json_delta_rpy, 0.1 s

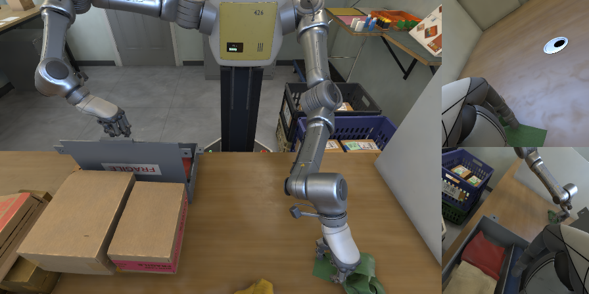R 543 -428 201, 0 0 -100, 15 99 0, 19, tips 14 26 135, 17 76 135, 6 47 81, -11 43 71. L 872 200 26, 0 0 -100, -91 -41 0, 21, tips 14 -25 134, 17 -77 136, 7 -47 80, -11 -44 71. Base. Camera 1099 -71 682, -72 -3 -69, -3 100 -1

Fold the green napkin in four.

{"left": {"position": {"x": 0.0, "y": -0.1, "z": -1.0}}}
